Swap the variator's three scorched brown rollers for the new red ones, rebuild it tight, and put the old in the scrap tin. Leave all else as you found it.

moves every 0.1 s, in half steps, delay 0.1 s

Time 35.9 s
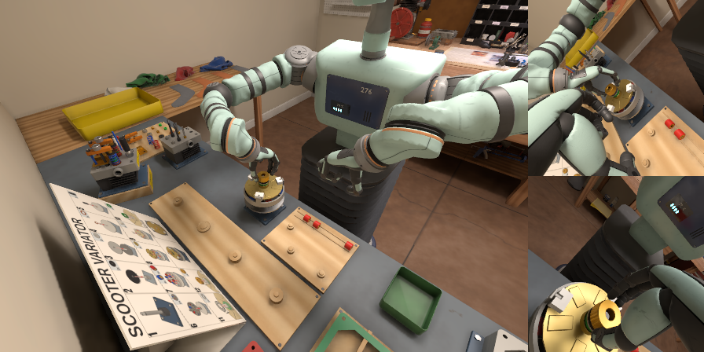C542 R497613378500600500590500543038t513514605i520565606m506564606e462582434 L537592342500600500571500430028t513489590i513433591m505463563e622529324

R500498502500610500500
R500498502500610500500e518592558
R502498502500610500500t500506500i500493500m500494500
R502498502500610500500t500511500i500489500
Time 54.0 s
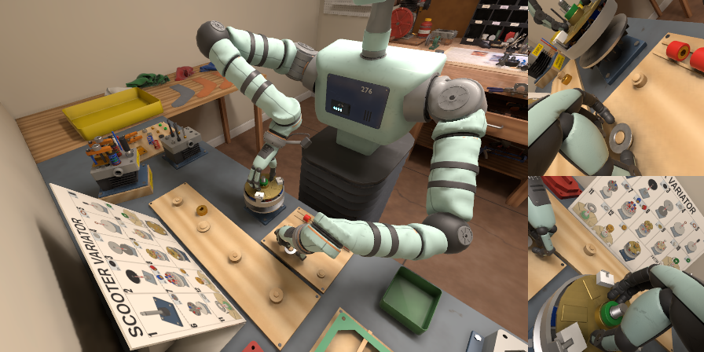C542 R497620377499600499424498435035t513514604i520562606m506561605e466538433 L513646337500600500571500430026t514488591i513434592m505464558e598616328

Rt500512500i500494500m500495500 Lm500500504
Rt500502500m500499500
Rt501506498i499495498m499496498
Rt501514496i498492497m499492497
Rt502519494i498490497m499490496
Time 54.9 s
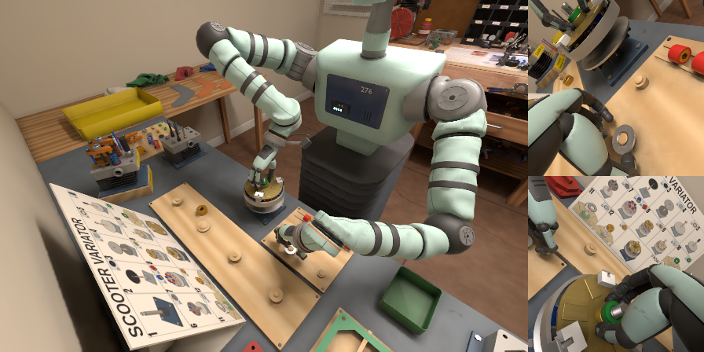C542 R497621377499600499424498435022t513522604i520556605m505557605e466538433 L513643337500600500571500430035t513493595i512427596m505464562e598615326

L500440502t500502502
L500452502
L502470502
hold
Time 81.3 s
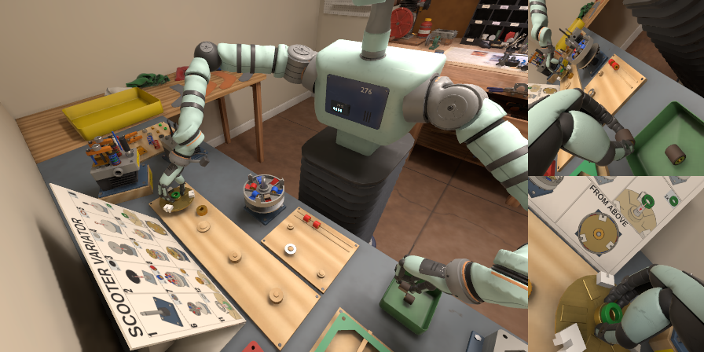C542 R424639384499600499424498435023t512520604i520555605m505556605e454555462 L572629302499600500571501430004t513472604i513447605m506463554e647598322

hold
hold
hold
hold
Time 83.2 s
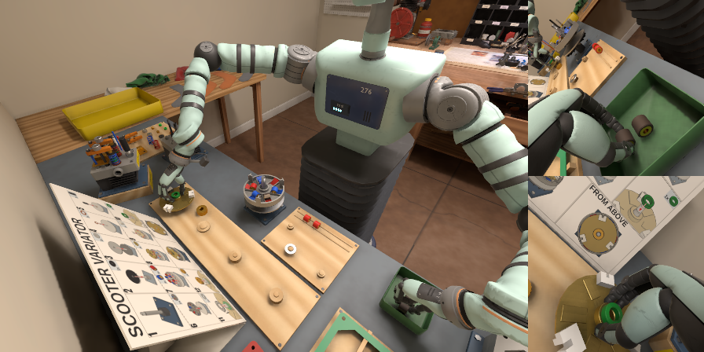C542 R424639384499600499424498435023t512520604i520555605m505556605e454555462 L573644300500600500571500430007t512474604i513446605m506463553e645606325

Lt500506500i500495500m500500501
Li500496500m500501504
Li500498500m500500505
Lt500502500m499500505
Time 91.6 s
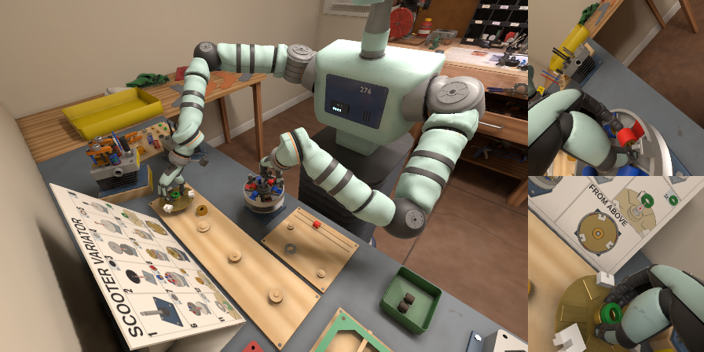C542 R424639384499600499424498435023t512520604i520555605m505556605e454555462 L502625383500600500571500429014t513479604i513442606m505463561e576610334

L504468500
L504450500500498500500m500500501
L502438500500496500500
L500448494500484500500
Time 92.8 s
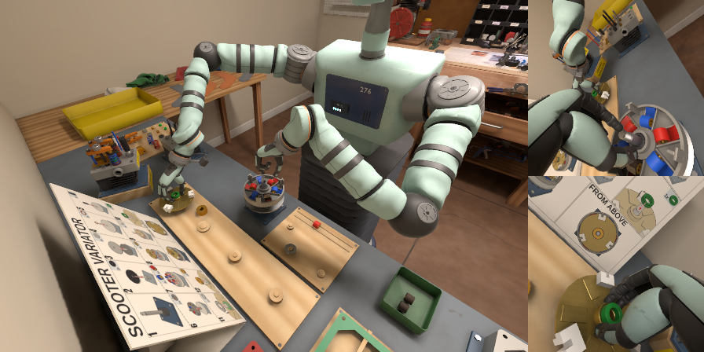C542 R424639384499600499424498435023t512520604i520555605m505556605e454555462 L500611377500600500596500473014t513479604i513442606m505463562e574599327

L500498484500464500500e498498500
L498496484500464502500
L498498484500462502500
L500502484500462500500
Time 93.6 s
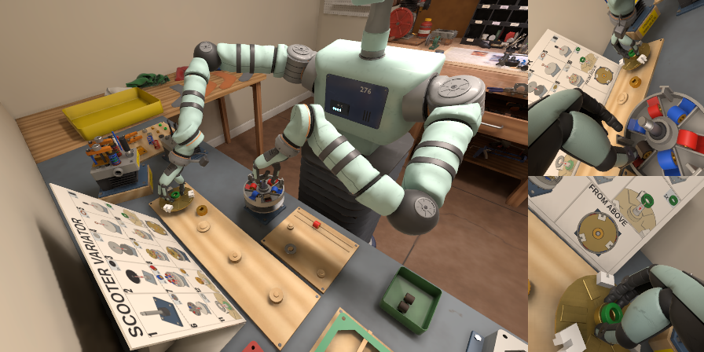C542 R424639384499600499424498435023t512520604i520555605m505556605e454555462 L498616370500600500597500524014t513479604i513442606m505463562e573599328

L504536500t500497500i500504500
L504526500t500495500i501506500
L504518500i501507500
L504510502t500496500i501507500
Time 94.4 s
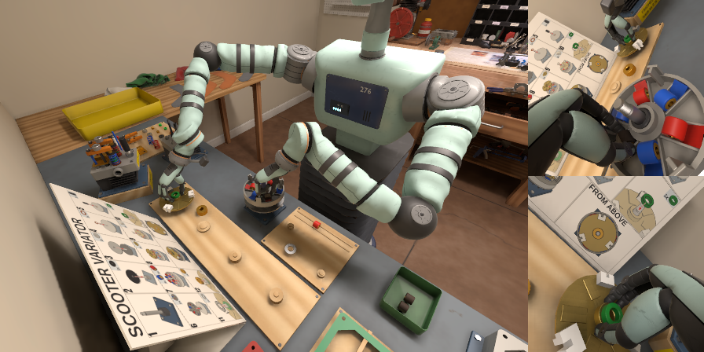C542 R424639384499600499424498435023t512520604i520555605m505556605e454555462 L499625370500600500597500526006t513474605i513449606m505463562e575603329

L502486500
L504474500t501483494i502517493m500500497
L504462500t502484495
L506454500m500500497
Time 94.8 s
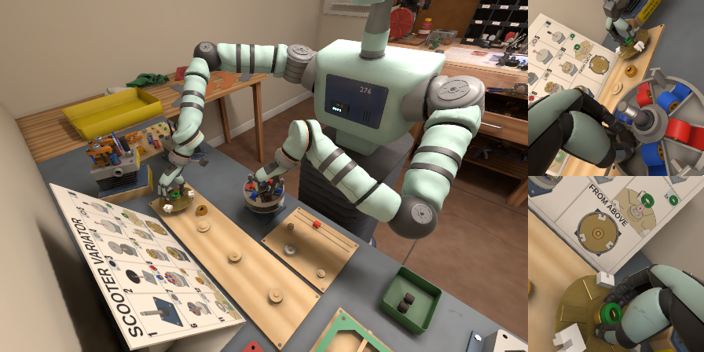C542 R424639384499600499424498435023t512520604i520555605m505556605e454555462 L498622370500600500597500526005t513474604i513450605m505463558e574601328

L516450492500506500500e502480488
L529452481500514500500
L549472467500524500500m500500498
L567494454500532500500
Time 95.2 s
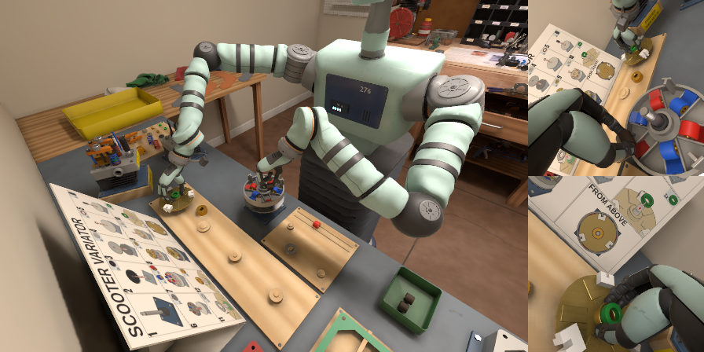C542 R424639384499600498424498435023t512520604i520555605m505556605e454555462 L503612367500600500598500518005t513474604i513450605m506463556e579597323

L577506446500534500500
L582512442500532500500m500499498e609528475
L584516440500530500500e612526485
L584516440500528498500e614518491
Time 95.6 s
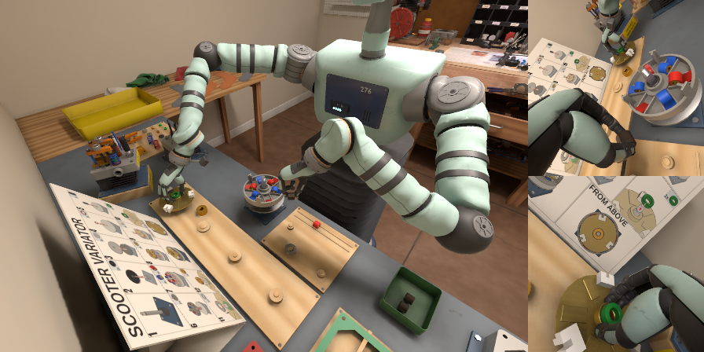C542 R424639384499600499424498435023t512520604i520555605m505556605e454555462 L519614355499600500600501494005t513474604i513450605m506462553e603602317

L582516440500526498500
L582518440500526498500
L584520440500526500500e602502511
L584518440500526500500e595502517
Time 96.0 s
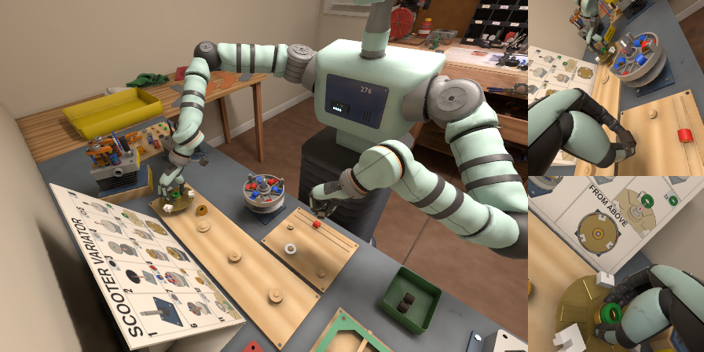C542 R424639384499600499424498435023t512520604i520555605m505556605e454555462 L537618341500600500596501474005t513474604i513450605m506462553e627603318

L582518442500526498500e585496522
L582518442500526498500e577490522
L584518440500526498500e569488522
L584520440498526498500e557488520
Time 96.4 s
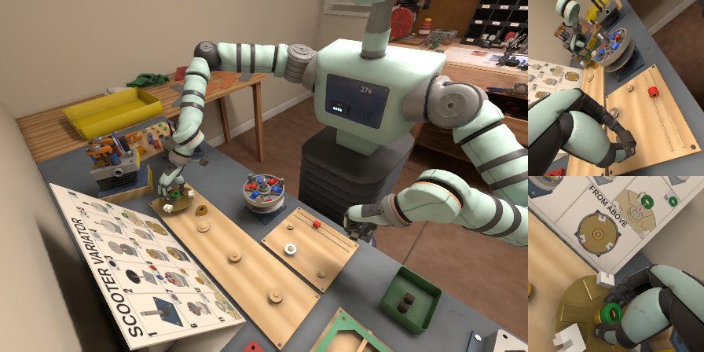C542 R424639384499600499424498435023t512520604i520555605m505556605e454555462 L554623328499600501589501455005t513474604i513450605m506462553e645602323

L582518440498528498500e549486519
L582518442500526498500e538486515
L579518446500524498500
L569516452500522498500
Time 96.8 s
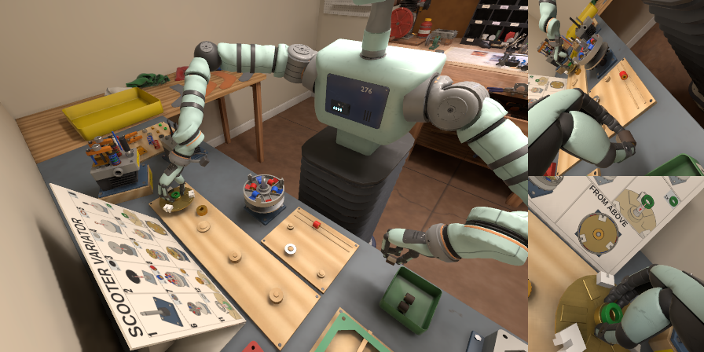C542 R424639384499600499424498435023t512520604i520555605m505556605e454555462 L572627315499600500579501438005t513474604i513450605m506462553e655599327

L551510463500516498500
L533506477500510498500
L518502490
L508498498498502500500
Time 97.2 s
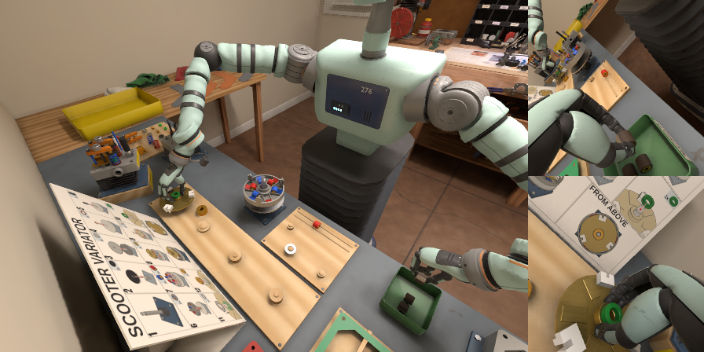C542 R424639384499600499424498435023t512520604i520555605m505556605e454555462 L581629308500600501572501430005t513474604i513450605m506462553e657597328

hold
hold
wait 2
L500498504
hold
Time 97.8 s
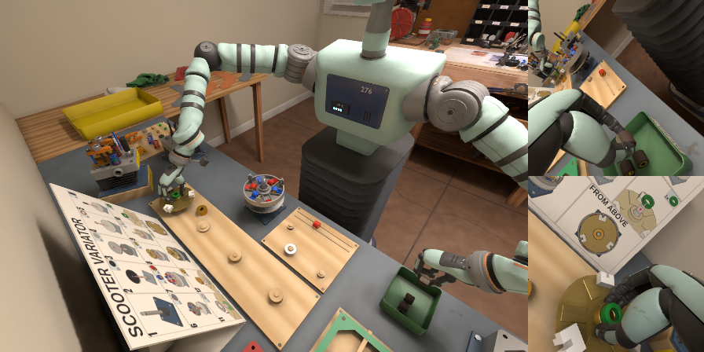C542 R424639384499600499424498435023t512520604i520555605m505556605e454555462 L582629308499600500571500430005t513474604i513450605m506462553e657597328

hold
hold
L500508502
L502520502
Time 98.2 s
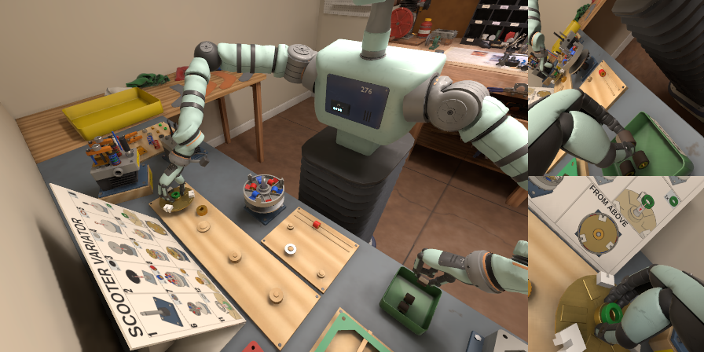C542 R424639384499600499424498435023t512520604i520555605m505556605e454555462 L582630308500600500571500430005t513474604i513450605m506462553e657597328

L502534502
L502544502
L502542502e488534512
L500534502t501487496i502512496e488530510
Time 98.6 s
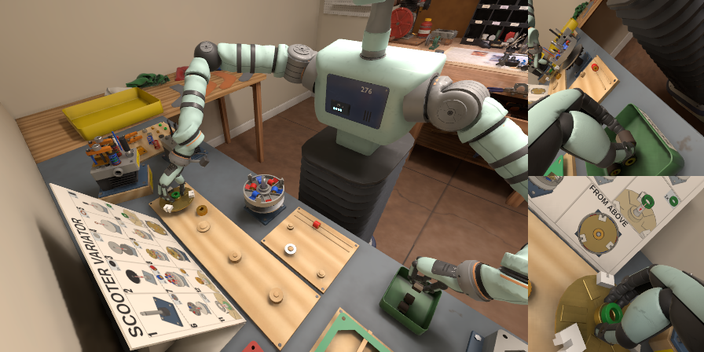C542 R424639384499600499424498435023t512520604i520555605m505556605e454555462 L582639308500600500571500430005t513474604i513450605m506462553e656603331

L500524502t501496499i501504499e490520506
L502516502t500501500i500499500
Lt500501500i500499500
Lt500502500i500499500
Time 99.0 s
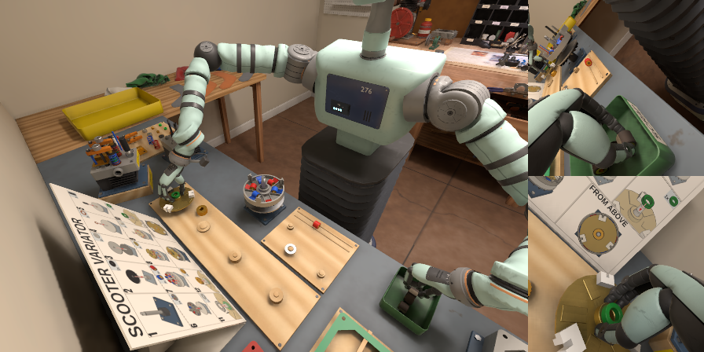C542 R424639384499600499424498435023t512520604i520555605m505556605e454555462 L582644308499600500571500430008t513476605i513448606m506462553e655606332

Lt500502500i500498500
Lt500506500i499493500m500500501
Lt500505500m500499503
Lt500502500m500500504
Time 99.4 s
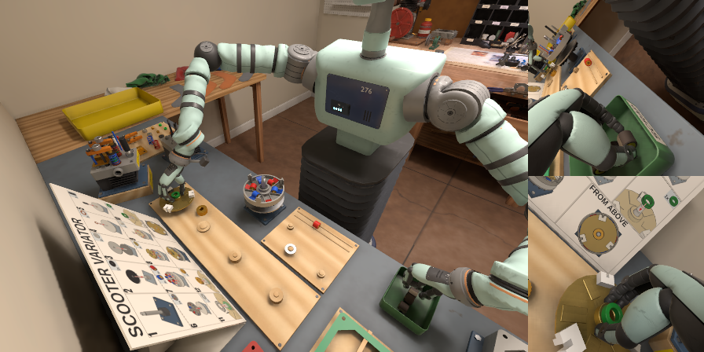C542 R424639384499600499424498435023t512520604i520555605m505556605e454555462 L582644308500600500571500430016t513480605i512442606m506462554e655606332

Lm500502506
Li500500499m500501504
L502484502m500500503
L500466502m500500502
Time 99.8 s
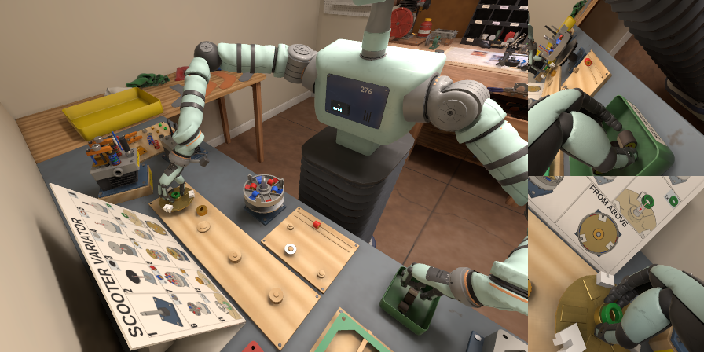C542 R424639384499600499424498435023t512520604i520555605m505556605e454555462 L582643308500600500571500430016t513480605i512441605m506463559e655606332

L498448506
L492440512i500499500m500500502
L471454533t500495499i501504500
L448476555502498500500t500499500i500501500e474508487
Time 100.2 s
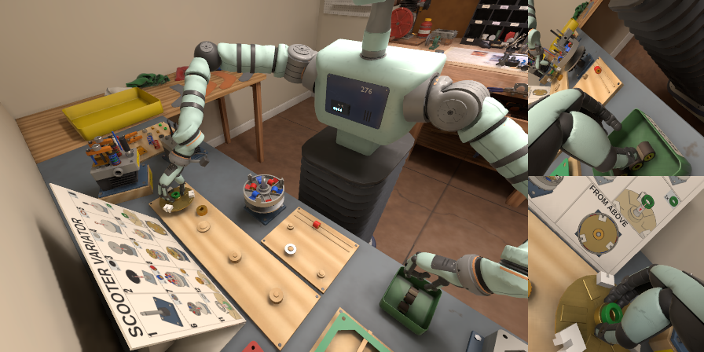C542 R424638384499600499424498435023t512520604i520555605m505556605e454555462 L579632311500600500571500430014t513479604i513441605m506463561e656600328

L436490568t500495499i500504499e464524489
L432494574t500502500i500499500e456528489
L430496576500498502500e450528487
L430498574e444528488
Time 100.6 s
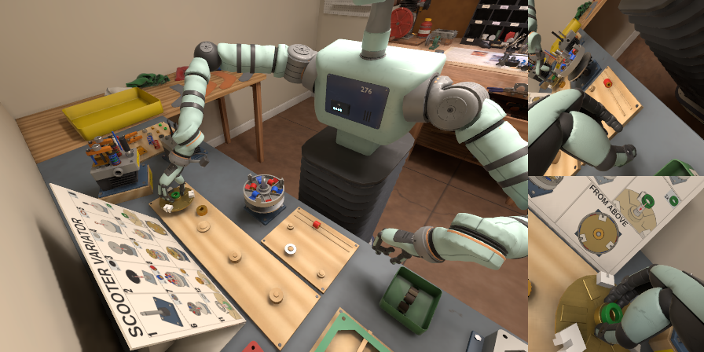C542 R424639384499600499424498435023t512520604i520555605m505556605e454555462 L564631326500600500572500431013t513478604i513442605m506463562e647605326

L430498574e436530490
L430496574500498502500e430530492
L432496576e424528494
L432498574e420528496
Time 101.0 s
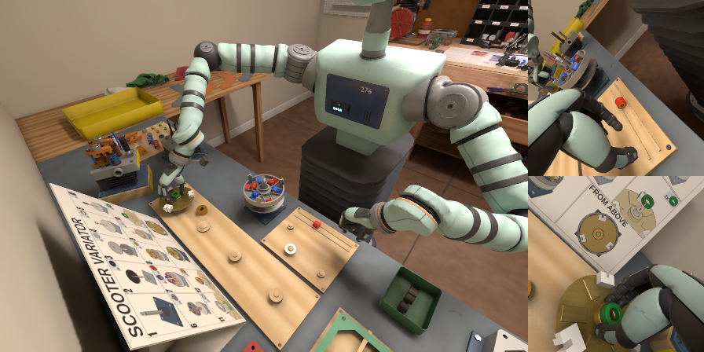C542 R424639384499600499424498435023t512520604i520555605m505556605e454555462 L548631342500600500573500432015t513480604i513442605m506463562e632610323

L434498570500498502500e420524502
L442496562e426520506
L459496545e444514506
L475498529e464510505
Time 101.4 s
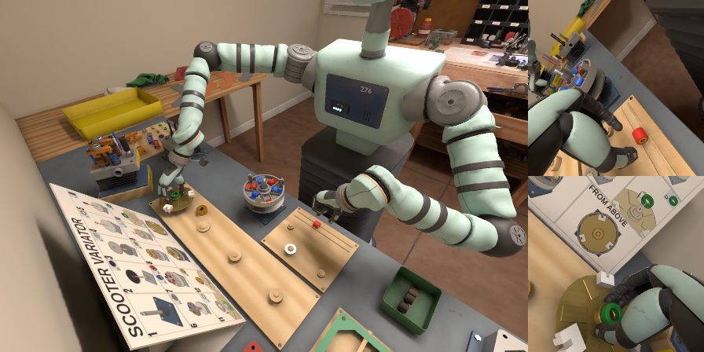C542 R424639384499600499424498435023t512520604i520555605m505556605e454555462 L536631355500600499574500432015t513480604i513442605m506463562e617614324

L488498514e482506504
Le494504502
hold
hold
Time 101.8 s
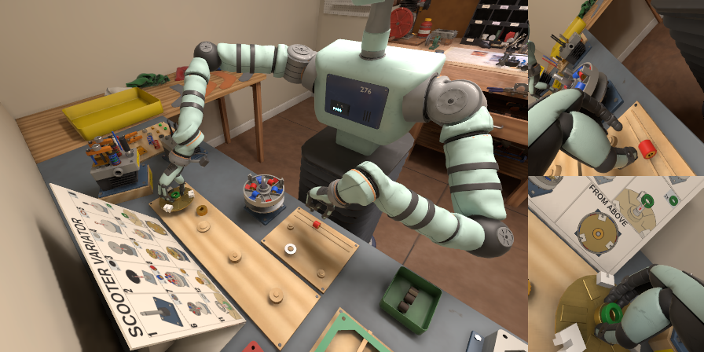C542 R424639384499600499424498435023t512520604i520555605m505556605e454555462 L534631357500600500574500432015t513480604i513442605m506463562e615615324

hold
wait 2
L504496500
hold
hold
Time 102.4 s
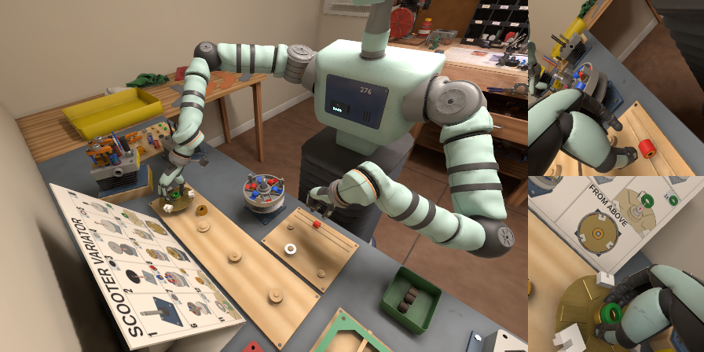C542 R424639384499600499424498435023t512520604i520555605m505556605e454555462 L534631356499600500574500432015t513480604i513442605m506463562e615615324

hold
L502512502
L502528500
L504538500500502500500
L502542502500502500500t500498500i500501500
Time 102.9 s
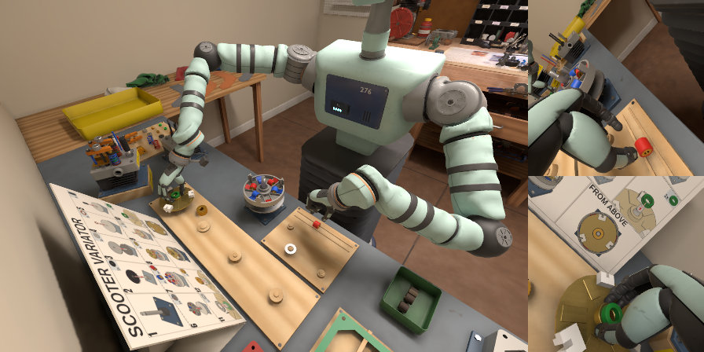C542 R424639384499600499424498435023t512520604i520555605m505556605e454555462 L534636356500600500574500432015t513480604i513442605m506463562e617618326

L502534502t500496500i500504500e505524524
L502520500
L502508502t500496500i500504500
Li500504500
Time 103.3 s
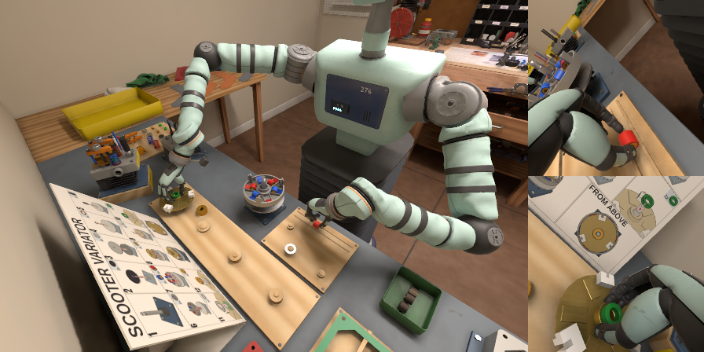C542 R424639384499600499424498435023t512520604i520555605m505556605e454555462 L534643356500600500573500432010t513476604i513445605m506463562e618621330

Lt500497500i500504500
Lt500497500i500502500
L502496500t500496499i500504499
L502486500t501490497i502510497m500500498
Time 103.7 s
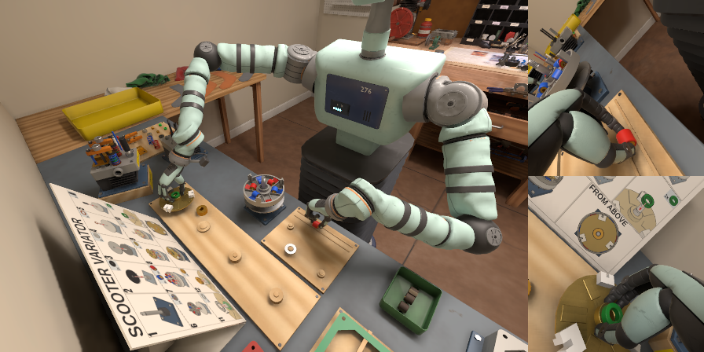C542 R424639384499600499424498435023t512520604i520555605m505556605e454555462 L534643356500600500573500432006t513474604i513447605m506463562e618621330

L502472500t501485495i502515494m500500497
L500454502500498500500t501486495
L496440504500494500500t501485495i503515494m500500497
L484440508500482500500
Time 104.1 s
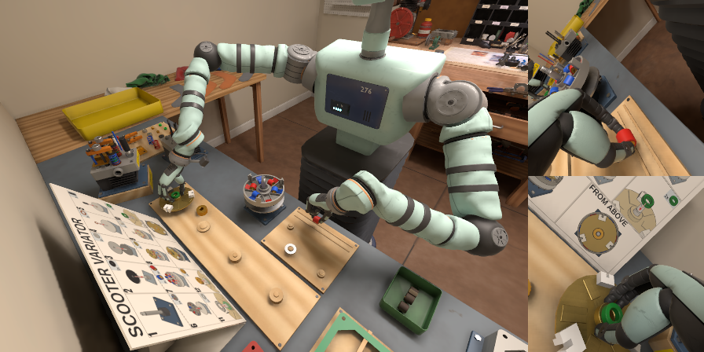C542 R424639384499600499424498435023t512520604i520555605m505556605e454555462 L534634357500600500575500433005t513473604i513449605m506463559e616616325

L470446513502470500500m500500497e462482487
L466454515502464500500i502514495e456488493
L466460515500464502500
L466462515500464502500t502485495m500500498
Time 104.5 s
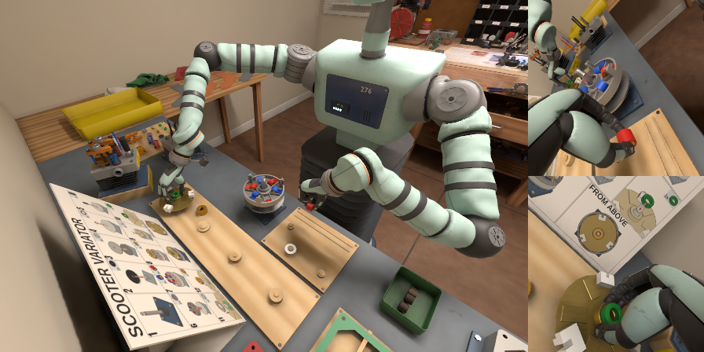C542 R424639384499600499424498435023t512520604i520555605m505556605e454555462 L526624359500600500589500454005t513473604i514449605m506463556e607612323

L464462515500464500500
L464464515500464500500
L464466515500464502500i502515495m500499498
L462468517500464502500
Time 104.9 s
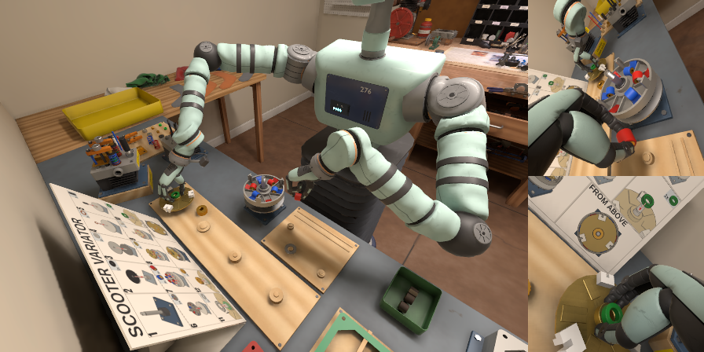C542 R424639384499600499424498435023t512520604i520555605m505556605e454555462 L518617362500600500598500480005t513473604i514449605m506462554e595606321

L458472517500464500500e438478510
L455480519500464500500
L453484521500464502500
L451490521500466502500
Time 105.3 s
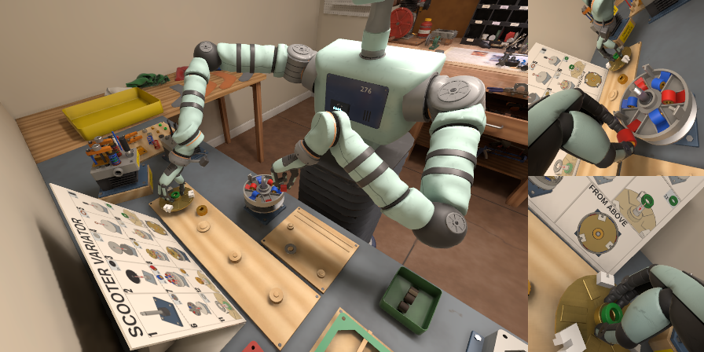C542 R424639384499600499424498435023t512520604i520555605m505556605e454555462 L507613366500600500600500507005t513473604i514449605m506462553e581600324

L455494519500470502500
L466496515500478500500
L480496509500486500500
L494496504500492502500
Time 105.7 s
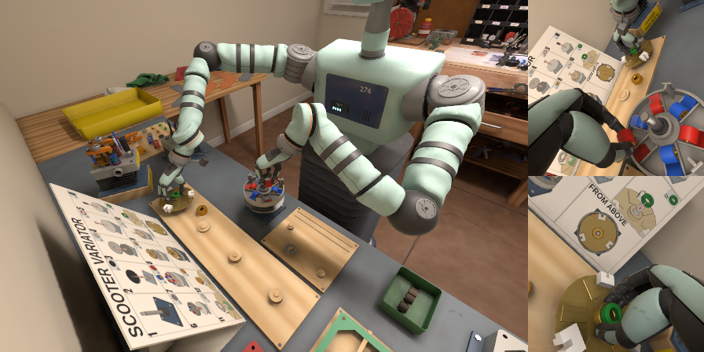C542 R424639384499600499424498435023t512520604i520555605m505556605e454555462 L499612370501600500597499524005t513473604i514449605m506462553e572597328

hold
hold
Lt503485495
L502498500
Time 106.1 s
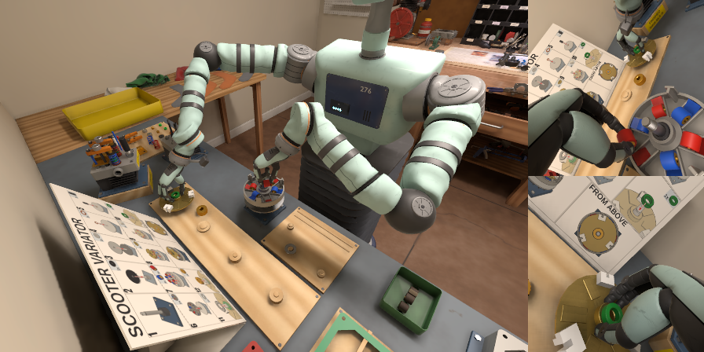C542 R424639384499600499424498435023t512520604i520555605m505556605e454555462 L499612370500600500597500526005t513473604i514449605m506462553e571597328

L502510500
L504524500500498500500
L504534498500496500500
L504536498500496500500
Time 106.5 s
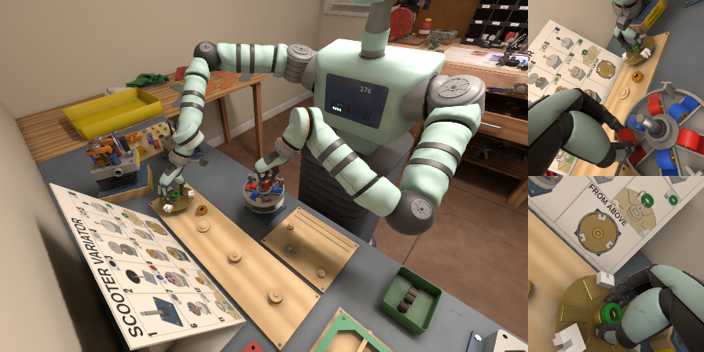C542 R424639384499600499424498435023t512520604i520555605m505556605e454555462 L498618370500600500596500527005t514473604i514449605m506462553e573600329

L504530500
L504520502t502488496i501511496
L504516500t500496499i500504499
L504512500t500501500i500499500
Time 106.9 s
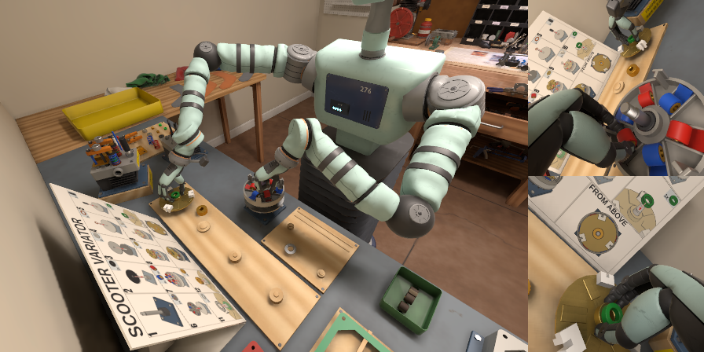C542 R424639384499600499424498435023t512520604i520555605m505556605e454555462 L498624369500600500596500528006t514473604i514449605m506462553e575604330

L504506500t500501500
Lt500502500i500499500
Lt500502500i500498500
Lt500504500i500496500
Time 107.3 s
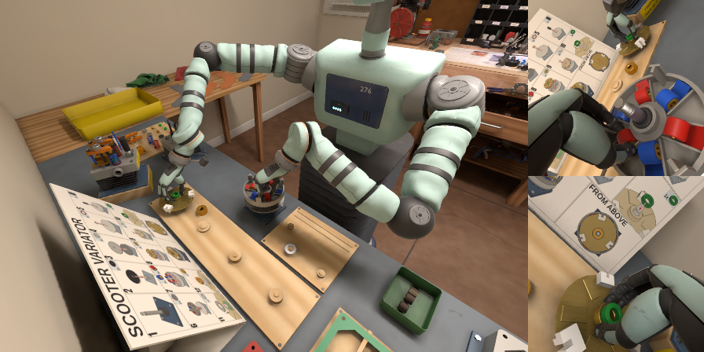C542 R424639384499600499424498435023t512520604i520555605m505556605e454555462 L499625369500600500596500528009t513476604i514446606m506462553e575604330

hold
Li500497500m500501504
R504492500 L502494500i499498500m500500505
R504484500 L502484500t499500500m499500505
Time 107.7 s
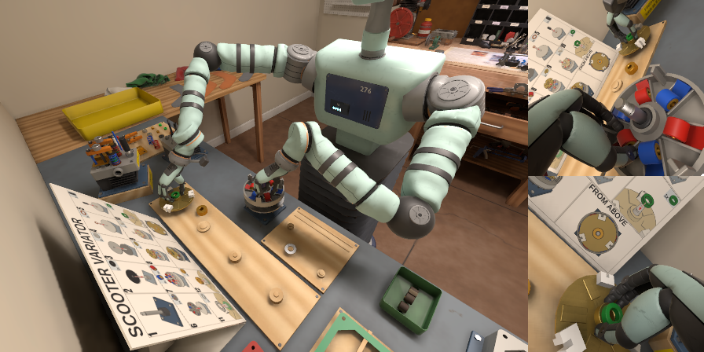C542 R424639384499600499424498435023t512520604i520555605m505556605e454555462 L498625369500600500596500528014t513479604i513443606m506462556e575604330

R504472502 L504472502m499500505
R504452502 L504454502m500500502
R504436500 L506442496t500503500i500498500m500500502e486474492
R514430500 L521444479t500509500i500492500
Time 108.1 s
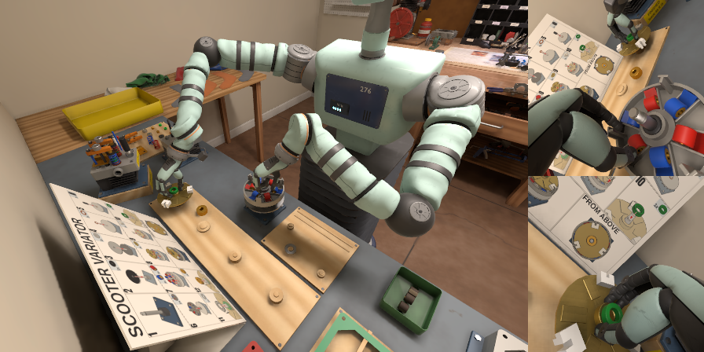C542 R424630384499600498424498435023t512520604i520555605m505556605e455550465 L499616369500600500596500528015t513479604i513441606m505462560e573600329

R530430497 L537458459500502500500t500514500i500487500
R554434495 L543484445500512500500t500517500i500484500m500500501
R576444490 L540510443500524500500t500518500i500483500m500501502
R590452490 L529522451500530500500t500515500i500486499
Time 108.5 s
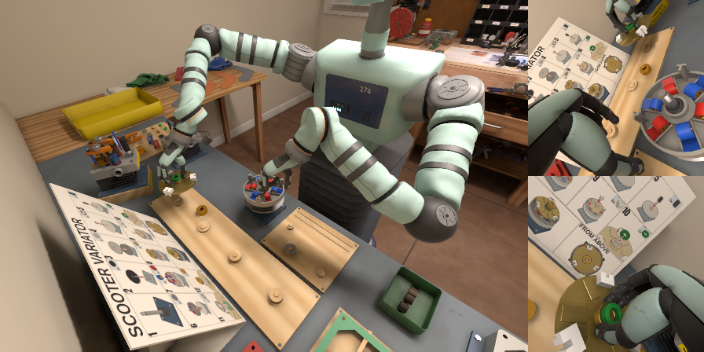C542 R435617383498600498424498435023t512520604i520555605m505556605e457542467 L506613358500600500598500519042t513498605i513423606m505463561e584600322

R596458491 L519524463500534500500
R598464491 L513524472500534500500e540532503
R598468491 L511526474498534500500
R594474491 L509526476498536502500i500499500
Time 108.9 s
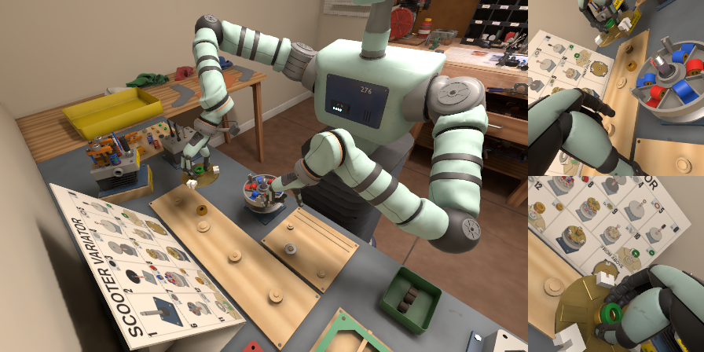C542 R455610381498600498424498435023t512520604i520555605m505556605e459537465 L509619351500600500600500493055t512507604i513415605m505463562e593606321

R590482492502500500500e511478458 L509524476500536500500
R588488492e513478452 L509524476500534500500
R588492492502498500500e513484448 L507526478500534500500
R586496492e514488444 L507524478500534500500
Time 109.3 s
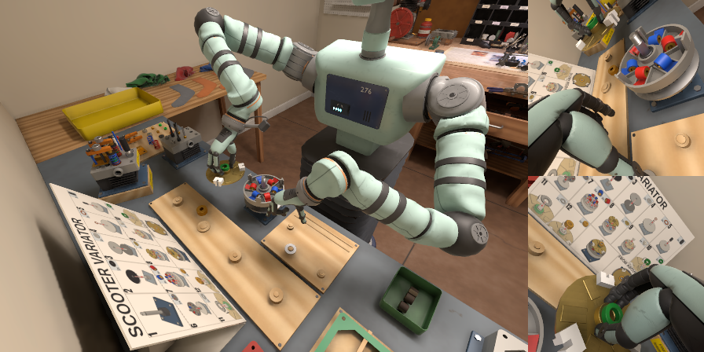C542 R474608379498600499424498435023t512520604i520555605m505556605e461532455 L511625346500600501594500467056t512507604i513414605m505463562e598609322

R584498494e518490439 L509524480498534500500
R584498494502498498500e520492439 L509526478498536500500
R578498494e522492441 L507524478500534500500
R558498496 L507522480500532500500
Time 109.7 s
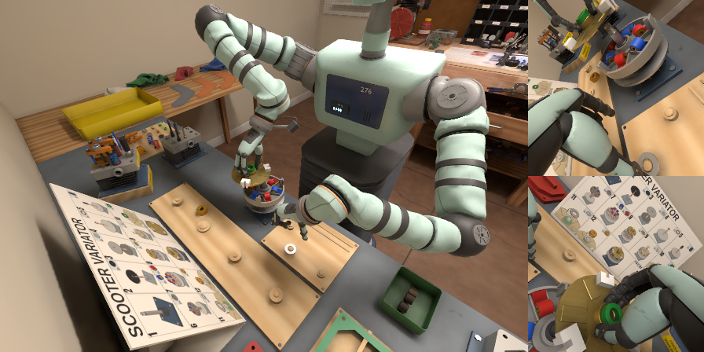C542 R492608377498600500425499434023t512520604i520555605m505556605e466530442 L512631340500600501583500443055t512507604i513414605m505463562e599610323

R538496499 L507518482498528500500
R520496501 L506512488498522500500
R506496502 L502508494500514500500
L502502498500506500500
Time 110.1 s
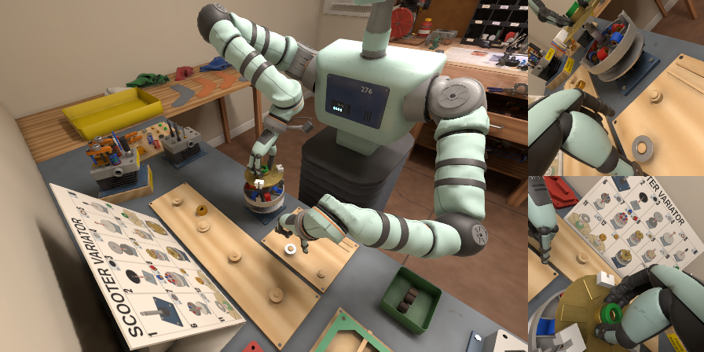C542 R497609377498600500425499434023t512520604i520555605m505556605e468529438 L513635337500600500572500430055t512507604i513414605m505463562e598610323

hold
hold
hold
hold
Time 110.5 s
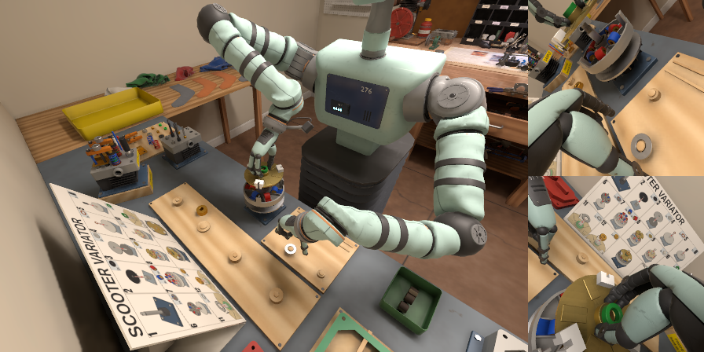C542 R497609377499600500425499434023t512520604i520555605m505556605e468529438 L513635337500600500571500430055t512507604i513414605m505463562e598610323

hold
R500496504 L500496502
hold
R500496502
hold
